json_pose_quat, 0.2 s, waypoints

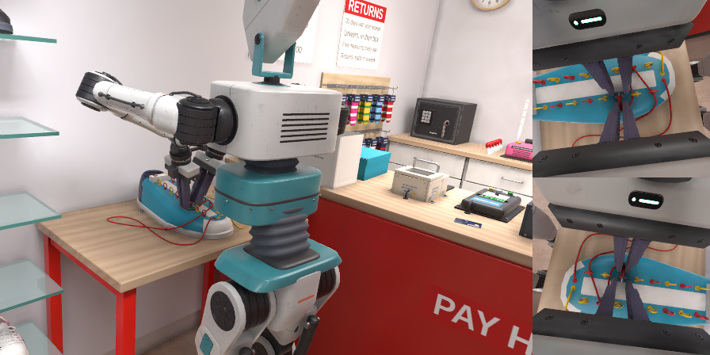R 431 -31 856, 11 32 -94, 98 10 15, 20. L 427 13 855, 18 -24 -95, -98 -10 -16, 7. Base. Camera -769 788 1357, 70 -67 -26, -67 -74 10
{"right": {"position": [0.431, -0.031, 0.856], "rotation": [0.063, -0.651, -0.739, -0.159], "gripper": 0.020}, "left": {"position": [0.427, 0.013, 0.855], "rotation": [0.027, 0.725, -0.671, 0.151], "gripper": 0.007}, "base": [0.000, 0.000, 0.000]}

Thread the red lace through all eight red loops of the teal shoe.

{"right": {"position": [0.431, -0.031, 0.857]}, "left": {"position": [0.427, 0.008, 0.855], "rotation": [0.027, 0.725, -0.671, 0.152], "gripper": 0.000}}
